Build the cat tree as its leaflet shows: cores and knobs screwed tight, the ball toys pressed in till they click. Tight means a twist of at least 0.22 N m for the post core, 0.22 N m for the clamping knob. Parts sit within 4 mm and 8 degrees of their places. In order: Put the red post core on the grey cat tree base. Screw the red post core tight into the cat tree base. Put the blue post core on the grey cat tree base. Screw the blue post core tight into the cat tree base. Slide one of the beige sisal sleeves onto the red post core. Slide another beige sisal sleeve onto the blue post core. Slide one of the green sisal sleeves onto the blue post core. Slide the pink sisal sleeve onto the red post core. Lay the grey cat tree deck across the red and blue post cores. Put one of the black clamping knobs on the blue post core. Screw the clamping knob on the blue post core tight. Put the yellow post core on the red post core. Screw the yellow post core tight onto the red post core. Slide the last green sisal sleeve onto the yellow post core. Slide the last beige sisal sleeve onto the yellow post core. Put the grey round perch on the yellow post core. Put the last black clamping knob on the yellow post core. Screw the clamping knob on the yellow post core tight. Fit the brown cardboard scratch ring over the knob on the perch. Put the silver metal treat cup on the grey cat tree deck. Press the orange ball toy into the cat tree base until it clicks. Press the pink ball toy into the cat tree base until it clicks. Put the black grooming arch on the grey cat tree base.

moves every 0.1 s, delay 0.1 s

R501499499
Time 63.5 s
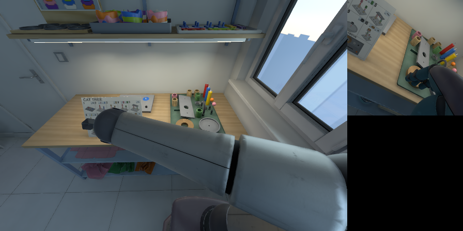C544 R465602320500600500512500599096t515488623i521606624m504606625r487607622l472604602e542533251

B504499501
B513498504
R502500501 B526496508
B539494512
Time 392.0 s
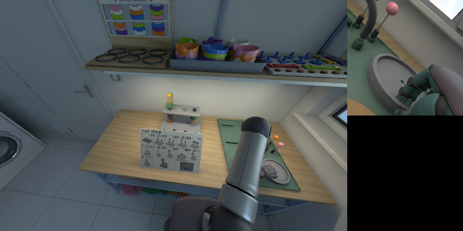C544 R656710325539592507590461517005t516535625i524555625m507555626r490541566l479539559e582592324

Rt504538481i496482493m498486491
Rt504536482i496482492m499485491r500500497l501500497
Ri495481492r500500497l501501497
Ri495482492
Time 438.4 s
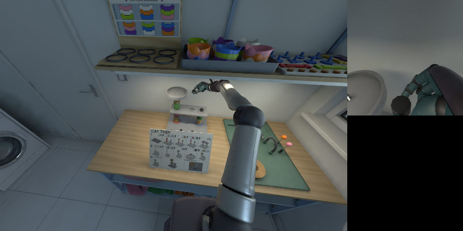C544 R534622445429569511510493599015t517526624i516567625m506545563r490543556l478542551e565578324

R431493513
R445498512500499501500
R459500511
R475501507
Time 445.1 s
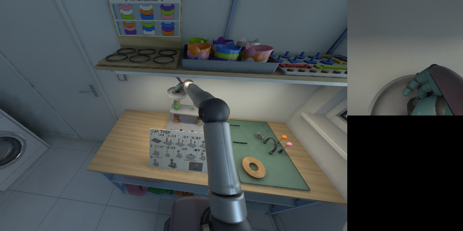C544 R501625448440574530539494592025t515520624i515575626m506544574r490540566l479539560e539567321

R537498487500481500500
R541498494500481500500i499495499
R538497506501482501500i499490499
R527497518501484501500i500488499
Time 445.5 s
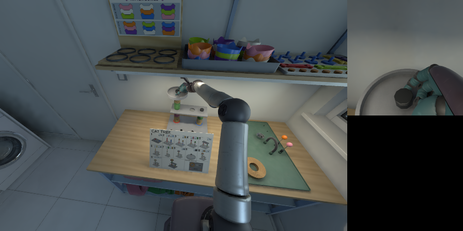C544 R510624444435574517520494598028t515519624i515581626m506544574r490540566l479539560e556571322

R513500527500489501500i500495500
R498502526i500500501
R482501517500498500500i500502500
R471499508
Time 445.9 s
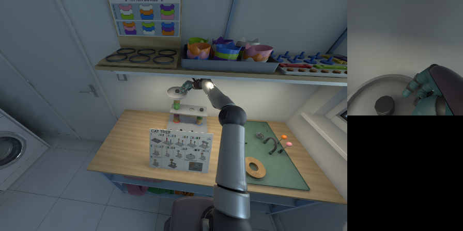C544 R514624451433574510508494600025t515519624i515573625m506544574r490540566l479539560e556584330

R465498503
R462500499
R463502491t508506500
R474501483t508510500
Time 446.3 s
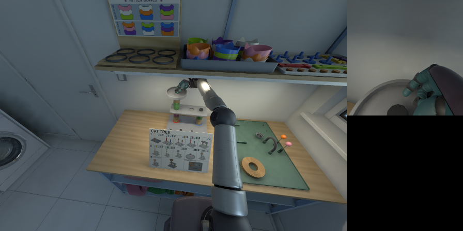C544 R505624453433574509507494600034t510511624i515574625m506544574r490540566l479539560e549587333

R492499474t503505500
R507499471t500501500
R520501477t498499500
R530501485
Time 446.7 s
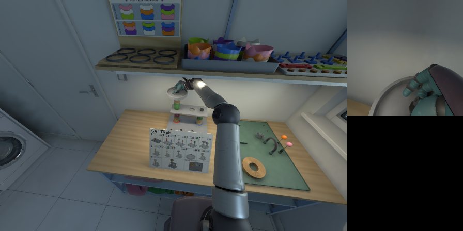C544 R501624447433574510508494600024t516520624i515574625m506544574r490540566l479539560e553577327

R536499492
R540499498i499496500
R537498506i499490499
R526498515i500488499
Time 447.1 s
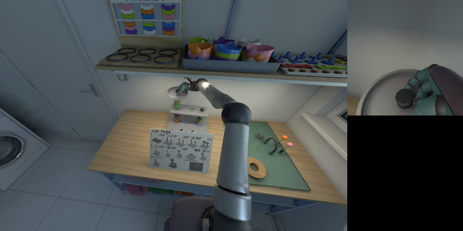C544 R511625445433574510508494600028t515519624i515581626m506544574r490540566l479539560e559576325

R509499524i500496500
R494501525i500501500
R480500517
R471499509i500501500
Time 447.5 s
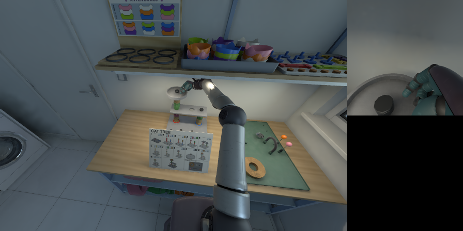C544 R514625452433574509508494600025t515519624i515574625m506544574r490540566l479539560e554586331

R465498503
R462499499
R463501491t508506501
R474501483t507510500
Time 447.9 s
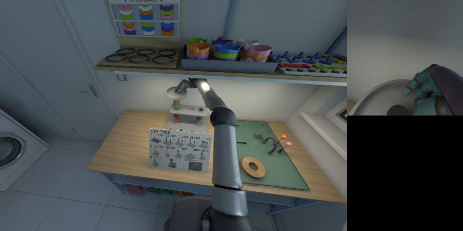C544 R504624453433574509507494600032t512512624i515575625m506544574r490540566l479539560e547587333

R492499474
R507499470t500501500
R520501477t499499500
R530501485t498499500
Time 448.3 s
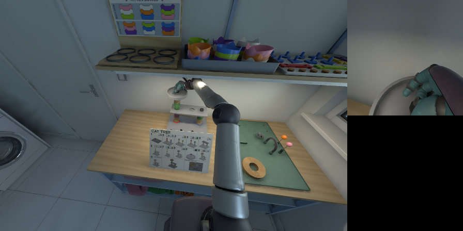C544 R501624447433574510508494599025t517520624i515575625m506544574r490540566l479539559e553577327

R537499492
R540499498
R538498506i499490499
R526498515i499488499
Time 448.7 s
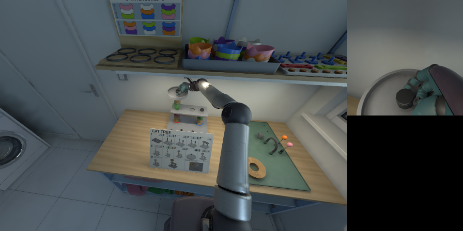C544 R511625444433574510508494600029t515519624i515581626m506544574r490540566l479539559e559576325

R509499524i500496500
R494501525i500500501
R480500518i500502500
R471499509i500501500
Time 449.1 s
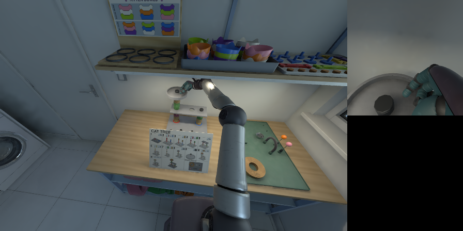C544 R514625452433574509508494600025t515519624i515574626m506544574r490540566l479539559e554586331

R465498503
R462499498t504502500
R463501491t508506501
R475501483t507510500
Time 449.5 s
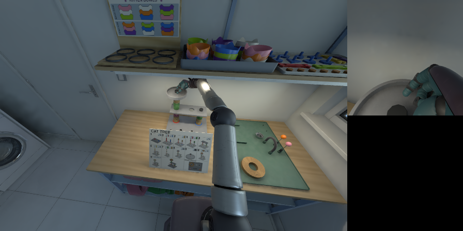C544 R504624453433574509507494600032t512512624i515575625m506544574r490540566l479539559e547587333

R493499474t502505500
R507498471t500501500
R520500477t499499500
R530500486t499499500
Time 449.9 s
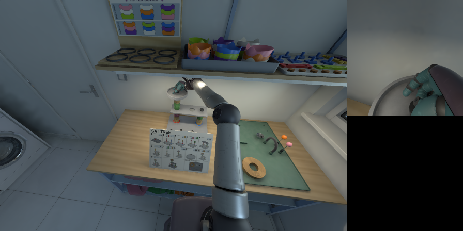C544 R501624447433574510508494600025t516520624i515575625m506544574r490540566l479539559e553577327

R536499492
R540500498
R537499506i499490499
R527498511i500488499
